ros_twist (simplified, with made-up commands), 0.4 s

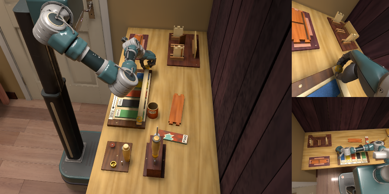R 396 182 60, 0 1 -100, 77 64 1, 22, tips 15 29 125, 24 65 126, 6 66 126, -10 40 66, -22 39 60. Base. Camera 483 -1003 1094, -5 67 -74, 100 8 0

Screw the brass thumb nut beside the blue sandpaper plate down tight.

twist: {linear: {x: 0.000, y: 0.001, z: 0.000}, angular: {x: 0.00, y: 0.00, z: 0.00}}
gripper: {position: 0.003}
thumb: {thumb_x: 0.012, thumb_y: 0.084, thumb_z: -0.040}
index: {index_x: -0.007, index_y: -0.049, index_z: -0.016}
middle: {middle_x: -0.002, middle_y: -0.049, middle_z: -0.021}
ring: {ring_x: 0.000, ring_y: 0.001, ring_z: -0.013}
little: {little_x: 0.002, little_y: -0.002, little_z: -0.006}
cmd_vel: {linear: {x: 0.000, y: 0.000}, angular: {z: 0.000}}
